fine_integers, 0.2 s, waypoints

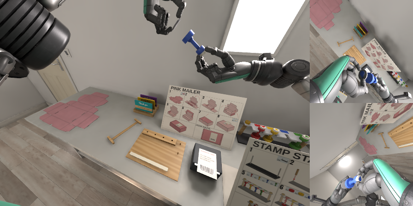R 516 -89 497, 12 81 58, 33 51 -79, 14, tips 16 30 124, 25 59 125, 7 60 125, -10 43 56, -22 42 51. L 531 7 575, -11 -79 -61, -30 -56 77, 17, tips 17 -24 107, 17 -68 108, 7 -45 63, -10 -42 56, -22 -41 51. Base. Head 9 31. Camera 120 13 571, 80 13 -58, 15 -99 -1
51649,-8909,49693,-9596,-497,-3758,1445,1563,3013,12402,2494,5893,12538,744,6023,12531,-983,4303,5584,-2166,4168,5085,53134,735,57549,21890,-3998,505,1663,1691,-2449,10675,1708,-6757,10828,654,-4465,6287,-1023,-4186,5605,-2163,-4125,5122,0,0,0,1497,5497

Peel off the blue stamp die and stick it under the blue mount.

51753,-8894,49603,-9635,-642,-3770,65,1619,4803,11812,2308,5481,12375,546,4445,11671,-995,4328,5567,-2092,4084,5147,52729,-1395,55794,22034,-4025,533,151,1760,-2724,10555,1821,-6195,10683,653,-4467,6351,-1044,-4208,5574,-2119,-4125,5120,-10,-33,1,1354,5486
